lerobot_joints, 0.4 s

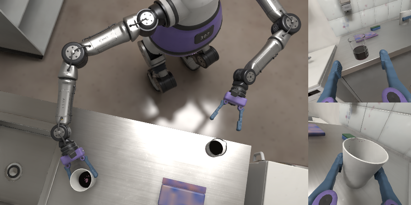R joints 76 98 -88 62 -1 32 -87, 468 -814 52, 97 -8 -21, -9 -100 -1, 77. L joints 80 5 -84 82 -157 25 -122, 583 -210 66, 55 -82 -17, -83 -56 0, 100. Torso joints 109. Camera 607 -551 1141, -23 12 -97, 53 85 -2
{"right_j1.pos": 76.2, "right_j2.pos": 98.2, "right_j3.pos": -87.5, "right_j4.pos": 61.5, "right_j5.pos": -1.5, "right_j6.pos": 31.9, "right_j7.pos": -87.0, "right_grip.pos": 77, "left_j1.pos": 80.4, "left_j2.pos": 4.7, "left_j3.pos": -83.8, "left_j4.pos": 82.5, "left_j5.pos": -157.0, "left_j6.pos": 24.7, "left_j7.pos": -122.3, "left_grip.pos": 100, "t1.pos": 108.5}

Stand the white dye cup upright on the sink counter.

{"right_j1.pos": 76.4, "right_j2.pos": 98.1, "right_j3.pos": -88.2, "right_j4.pos": 61.5, "right_j5.pos": -0.5, "right_j6.pos": 31.8, "right_j7.pos": -87.9, "right_grip.pos": 100, "left_j1.pos": 80.4, "left_j2.pos": 4.7, "left_j3.pos": -83.9, "left_j4.pos": 82.4, "left_j5.pos": -157.0, "left_j6.pos": 24.7, "left_j7.pos": -122.3, "left_grip.pos": 100, "t1.pos": 108.5}
